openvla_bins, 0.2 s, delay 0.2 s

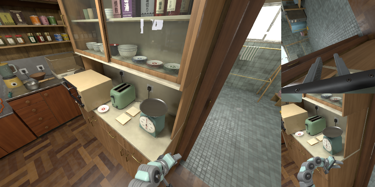R 209 379 609, 70 17 69, -46 85 25, 34. Base. Camera 1544, 0 -83 -55

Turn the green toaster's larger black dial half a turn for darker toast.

100 124 132 159 128 158 80 128 128 128
